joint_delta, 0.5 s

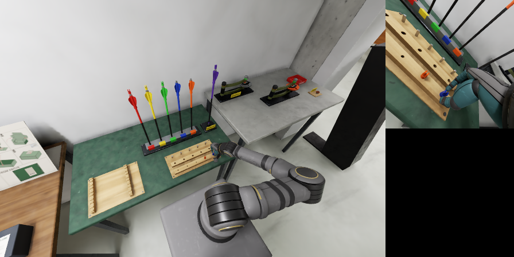R joints 108 88 59 121 -127 29 32, 382 -199 29, 0 0 -100, 100 0 0, 8, tips 12 25 105, 13 54 106, 6 37 62. Torso joints 588. Base. Camera 9 124 825, 59 -28 -76, -43 -90 0

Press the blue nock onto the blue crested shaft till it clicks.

R500500500500500500500492t500509500i502488499m500500500 B500500500
